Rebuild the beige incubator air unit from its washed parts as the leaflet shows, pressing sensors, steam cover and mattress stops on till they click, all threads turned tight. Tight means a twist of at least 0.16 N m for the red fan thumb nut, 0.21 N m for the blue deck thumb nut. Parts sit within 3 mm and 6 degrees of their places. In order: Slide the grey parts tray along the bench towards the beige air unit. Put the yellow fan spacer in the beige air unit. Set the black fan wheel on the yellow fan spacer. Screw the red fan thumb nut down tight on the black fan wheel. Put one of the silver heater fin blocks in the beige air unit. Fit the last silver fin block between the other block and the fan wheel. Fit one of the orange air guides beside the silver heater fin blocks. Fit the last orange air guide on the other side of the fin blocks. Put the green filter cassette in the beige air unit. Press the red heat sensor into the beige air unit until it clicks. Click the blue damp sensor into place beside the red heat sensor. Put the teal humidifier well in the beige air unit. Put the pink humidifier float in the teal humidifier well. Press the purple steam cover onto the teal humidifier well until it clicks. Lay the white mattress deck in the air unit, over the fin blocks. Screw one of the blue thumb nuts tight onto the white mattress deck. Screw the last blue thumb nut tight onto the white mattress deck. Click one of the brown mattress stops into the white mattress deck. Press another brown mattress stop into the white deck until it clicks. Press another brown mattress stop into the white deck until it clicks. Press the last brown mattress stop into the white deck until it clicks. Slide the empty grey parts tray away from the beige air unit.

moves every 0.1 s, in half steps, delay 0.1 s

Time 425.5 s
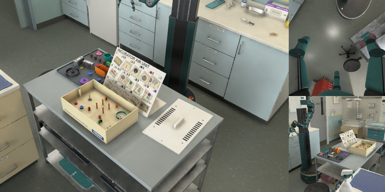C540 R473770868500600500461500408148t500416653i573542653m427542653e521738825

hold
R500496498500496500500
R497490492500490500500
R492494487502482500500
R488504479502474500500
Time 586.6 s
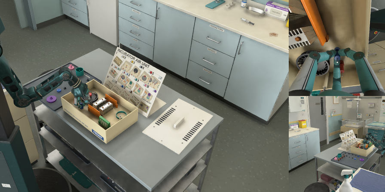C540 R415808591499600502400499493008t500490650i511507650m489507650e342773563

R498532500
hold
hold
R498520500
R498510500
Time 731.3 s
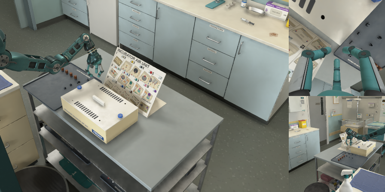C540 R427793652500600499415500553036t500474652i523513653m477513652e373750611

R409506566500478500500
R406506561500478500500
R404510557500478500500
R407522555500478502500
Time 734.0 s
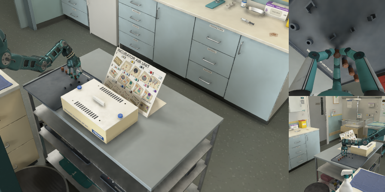C540 R389818677500600500403500524017t500485653i514508653m485509653e351755618

R500460500
R504434498
R511418493500502500500m515491491
R544426481500504500500t500507497i488493494m511494495
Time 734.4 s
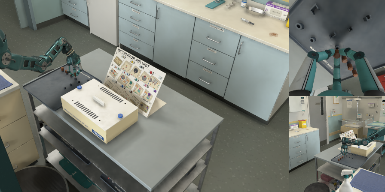C540 R389811676500600500403500524014t500485652i513508652m486508652e351756618

R577446467500508500500t500509496i487493493m512493494
R602468454500510502500t500507496i488493493m511494494
R607480450500510502500i488493494
R607484446500510500500
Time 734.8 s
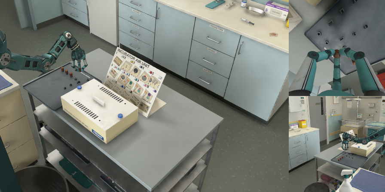C540 R402799671500600500404500529015t500485652i513508652m486508652e358754617

R602484442500510498500
R598484439500510498500
R595486435498510500500
R595486431500510500500
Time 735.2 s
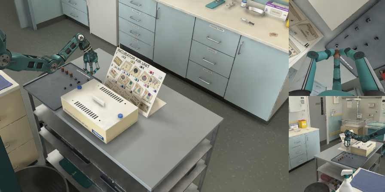C540 R426795657500600500407500536015t500485651i513508653m486508652e373751611

R593484427500510498500
R588486420500510498500
R583484418500510500500
R581484415500510500500
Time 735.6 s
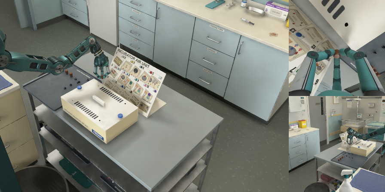C540 R443793644500600500409500542015t500485651i513508653m486508652e381749605

R579484413500510498500
R572488409500510498500
R570486406500510500500
R566484402500510500500
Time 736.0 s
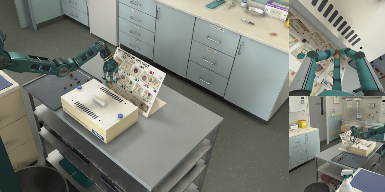C540 R460790623500600500413500549015t500485651i513508653m486508652e392745595

R561484401500510498500
R557486397500508498500
R555488395498508500500
R551492400498510500500
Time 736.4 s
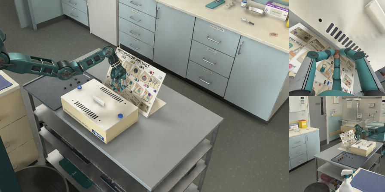C540 R471787605500600500416500554015t500485651i513508653m486508652e398743587

R545500413500508500500
R528520441500506498500
R515532470
R503526494t500508497i487493493m512493494
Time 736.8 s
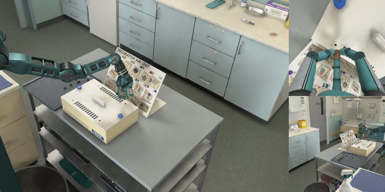C540 R480787587500600500419500559015t500485651i513508653m486508652e404739578

Rt500507497i488493493m511494494
R500500502500500500500
R500500500
hold
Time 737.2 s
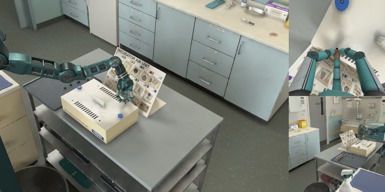C540 R481791587500600500419500559015t500485652i513508652m486508652e404739577

hold
hold
R498502498502500502500
R498506496504500502500
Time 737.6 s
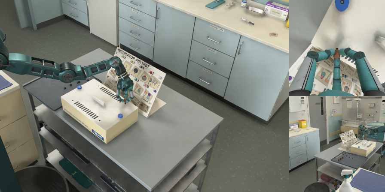C540 R481791587500600500419500559015t500485652i513508652m486508652e404739577

R497510494504500502500
R500512496
R500512500
R500512500
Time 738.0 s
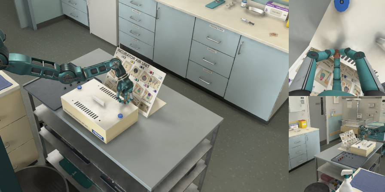C540 R481793586499600502419498559015t500485652i513508652m486508652e404740576

hold
hold
R500500500
hold
hold
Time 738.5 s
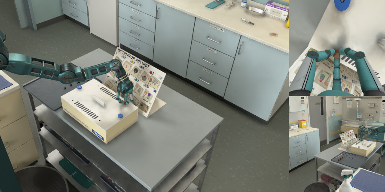C540 R481794586499600502419498559015t500485652i513507652m486508652e404740576

R500502500t500510495i485491491m515491491
R500504500t500520489i473484480m527485481
R500510500t500530480i463478466m537479467
R500518500t500533476i460476459m540477461
R498524500t500536473i457475453m543475455
R498530500t500538469i455474447m545474449
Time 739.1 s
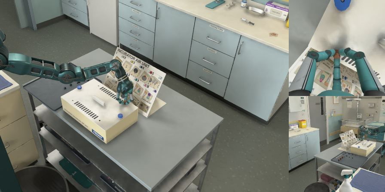C540 R481795586500600502419499559012t500486651i512507651m487508651e404740576

R498530500
R498528500t500538468i455474448
hold
hold
R498518500
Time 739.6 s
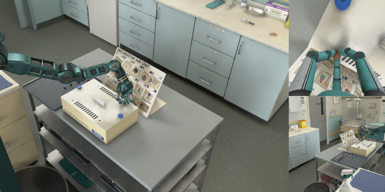C540 R481795586501600503419499559012t500487650i512507651m487508651e404740576

R498510500
R498500500
R498494500
R498492500
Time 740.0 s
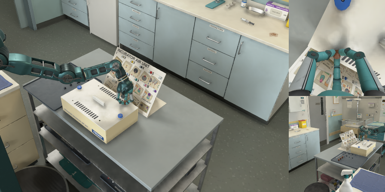C540 R481795586499600502419498559012t500487650i512507651m487508651e403740576

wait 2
Rt500522487i472484479m528484479
R498492500t500501500i499500500m501500500
Rt500499500i501500500m499500500
Rt500499500
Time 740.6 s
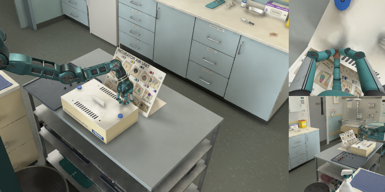C540 R481794586499600502419498559015t500485651i513508652m485508652e403740576

Rt500499499i501500499m499500499
R498494500t500499499i501501499m499501499
R500480500t500492500i508505500m494504500
R498466502t500490501m493504501
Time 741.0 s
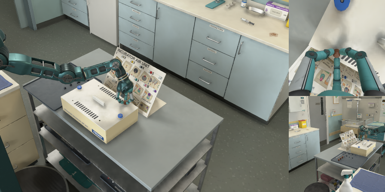C540 R481793586499600502419498559019t500482651i515509651m484509651e404740576

R494456515500496500500t500492501i507504501
R485458532500492500500t500497501
R473478565500486500500
R462504593500480500500
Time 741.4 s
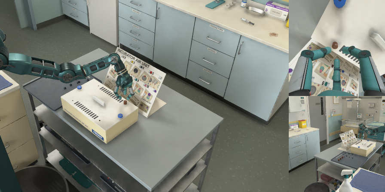C540 R479785590500600502417498556036t500474652i522513652m477513652e403740578

R456518610498476500500
R456518610498476500500
R454518608500476500500
R449518602502476500500
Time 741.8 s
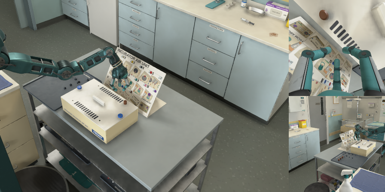C540 R470788612499600501409499542036t500474652i523513652m477513652e398743588

R445518601502476500500
R443516601500476500500
R437518600500476500500
R434518596500476500500
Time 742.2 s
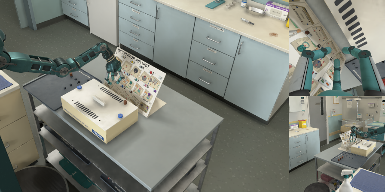C540 R459791633499600501403499525036t500474652i523513652m477513652e391745597

R430518592500476500500
R428516591500476500500
R423518587500476500500
R419518583500476500500
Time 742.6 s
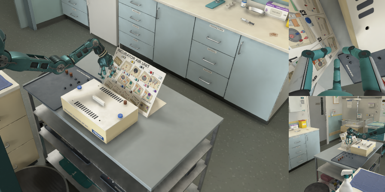C540 R444795652499600501400499509036t500474652i523513652m477513652e382747606

R414518580500476500500
R412518578502476500500
R410518574502474500500
R409518568500474500500
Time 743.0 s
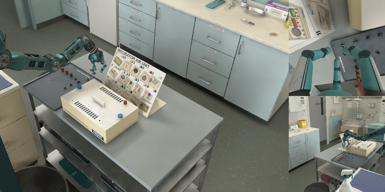C540 R425799670500600501401500489036t500474652i523513652m477513652e370749614

R405516565500476500500
R402518561500476500500
R400518557500476500500
R398518556500476500500
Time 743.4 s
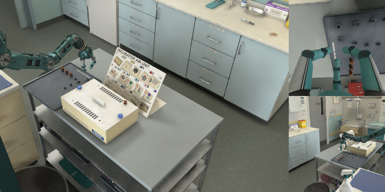C540 R407803682500600500404500474036t500474652i523513652m477513652e363751617

R395518550500476500500
R394518546500476500500
R392518542500476500500
R392516538500476502500
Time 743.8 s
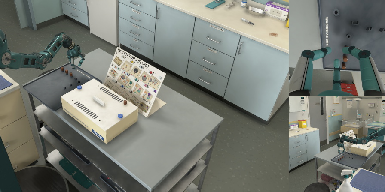C540 R386806692500600500409500458036t500474652i523513652m477513652e352752621

R395516534500476502500
R405516533502478500500
R432522524502484500500
R461528512500492500500
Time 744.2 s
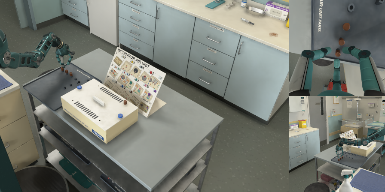C540 R364810699500600500418500443036t500474652i523513652m477513652e340752624

R485520506
hold
hold
hold
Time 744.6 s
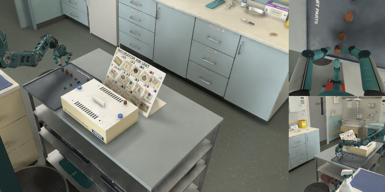C540 R362813700500600500419500442036t500474652i523513652m477513652e339751625

hold
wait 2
R500516498500498502500t500505500i496498500m504498500
R500530496
R500532496t500505500m504498500
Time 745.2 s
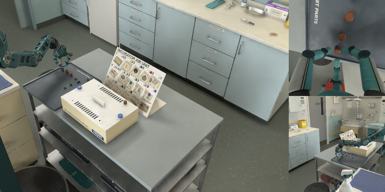C540 R362816700499600500419499441030t500477652i520512652m479512652e339751624

R500518500t500505500i496498500m504498500
Rt500505500i496498500m504498500
Rt500505500m504498500
R500500500t500505500i496498500m504498500
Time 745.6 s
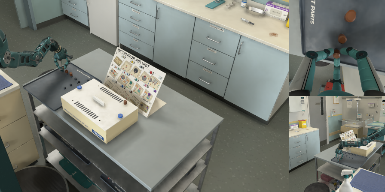C540 R362818700499600500419499441021t500482652i517510652m483510652e339751625

Rt500505500i496498500m504498500
Rt500499500i496498500m501500500
Rt500501499i499500499m502499499
Rt500506497i494496497m508495496
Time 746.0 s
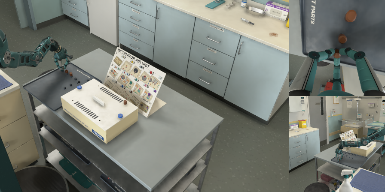C540 R362818700499600500419500441017t500484653i514508653m484509653e339751625

R500498500t500512495i489493494m514492493
R500480500t500513495i487492493m515491492
R500458500
R500432500t500511494i487492492
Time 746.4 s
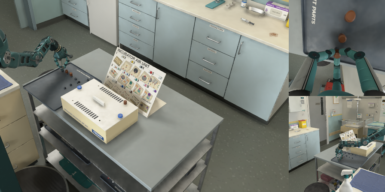C540 R362816700499600500419500441014t500486652i513508652m486508652e339751624

R504416496
R523408485500506500500
R547416471498512500500t500513494i486492492m516490491
R576442455498518500500
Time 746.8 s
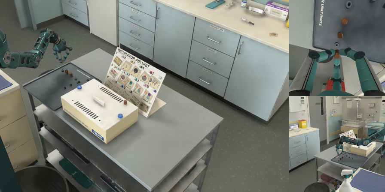C540 R366797697500600500417500444014t500486652i513508652m486508652e341752623

R595470445498520500500
R604488438500522500500i485491491
R604490438500524500500t500509496i490494495m511493494
R599492435498524500500m511493494
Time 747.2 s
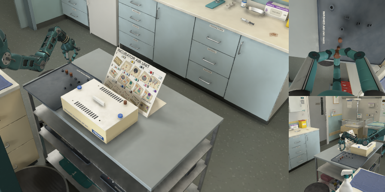C540 R383793687499600501410500456014t500486652i513508652m486508652e348755619

R597490433498524498500
R595492427500524498500m511493494
R592490425500524500500
R588490420500526500500
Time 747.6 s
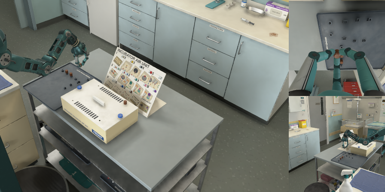C540 R405791671499600501403500474014t500486652i513508652m486508652e360758612

R585490416498526500500
R579492411498526500500
R576490409500524498500
R572490405500524498500
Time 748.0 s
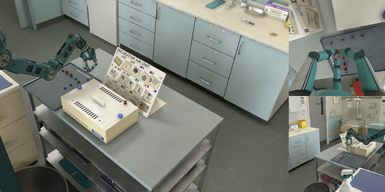C540 R422789653500600501400500492014t500486652i513508652m486508652e368760604

R568490402498524500500
R563490398498526500500
R559490397500526500500
R553490396500526500500
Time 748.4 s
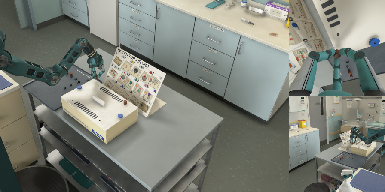C540 R434787635500600500400500508014t500486652i513508652m486508652e374762598

R546490392498526500500
R540490389498526500500
R536490389500526498500
R532490388500526498500
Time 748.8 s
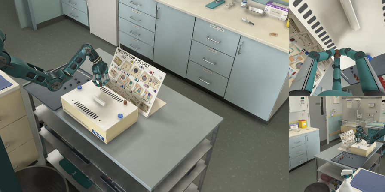C540 R443785612500600501403499526014t500486652i513508652m486508652e379764588

R527490384498528500500
R519490383498528500500
R515490384498528500500
R507490383500528500500
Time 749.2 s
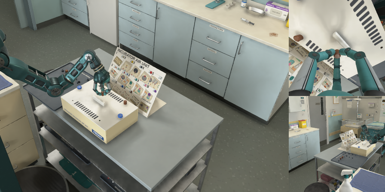C540 R448783589500600500410500544014t500486652i513508652m486508652e383765578

R503488381500528500500
R497490382498528500500
R495494384498528500500
R494516396498524500500
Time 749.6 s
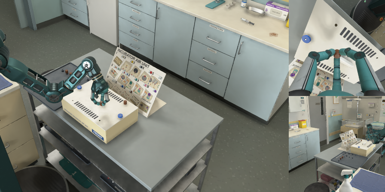C540 R448781564500600500421500561014t500486652i513508652m486508652e385766567

R497538416500520500500
R498550450500512500500
R500546478
R500528496
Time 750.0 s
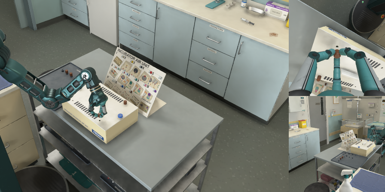C540 R447789549500600501429499570014t500486652i513508652m486508652e382770558

R500510500
Rm511492494
Ri490493494m511492494
Rm511492494
Ri490493494m511492494
Rm511492494
